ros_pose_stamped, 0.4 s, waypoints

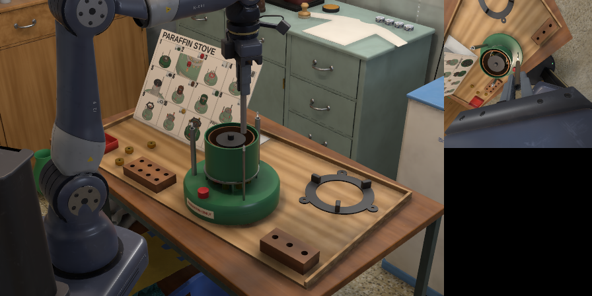R 373 -257 371, 0 0 -100, -82 -58 0, 13. Base. Camera -803 -616 946, 81 28 -51, 32 -95 -2
pose: {position: {x: 0.3729, y: -0.2574, z: 0.3710}, orientation: {x: 0.888, y: -0.460, z: 0.002, w: 0.000}}
gripper: {position: 0.0132}
base: {forward: 0.0000, left: 0.0000, turn_left: 0.000}

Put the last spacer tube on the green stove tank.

pose: {position: {x: 0.3741, y: -0.2590, z: 0.2379}, orientation: {x: 0.888, y: -0.460, z: 0.003, w: 0.001}}
gripper: {position: 0.0001}
